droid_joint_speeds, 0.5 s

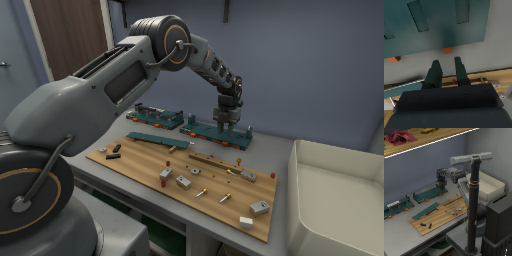R joints 12 52 65 0 61 -8, 642 -117 77, 4 0 -100, -6 -100 0, 29. Torso joints 439. Base. Camera 11 -287 377, 81 42 -41, 46 -89 1

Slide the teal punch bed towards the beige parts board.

[0.14, 0.17, -0.52, 0.15, -0.22, -0.21, 0.69, 0.000, 0.000, 0.000, 0.000]
